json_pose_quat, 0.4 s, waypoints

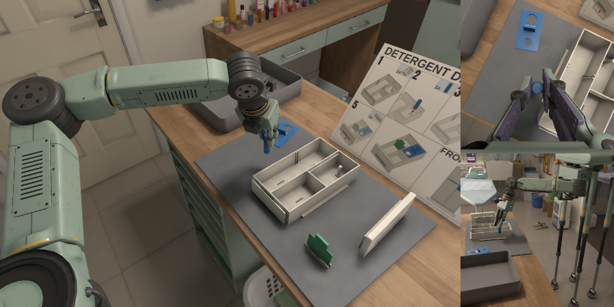R 783 89 928, 40 7 -91, 17 -98 0, 17. Camera 319 -242 1429, 50 51 -70, 66 -75 -8
{"arm": {"position": [0.783, 0.089, 0.928], "rotation": [0.016, -0.974, -0.086, -0.208], "gripper": 0.017}}

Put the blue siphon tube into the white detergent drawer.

{"arm": {"position": [0.857, -0.054, 0.941], "rotation": [-0.016, -0.976, 0.039, -0.212], "gripper": 0.000}}
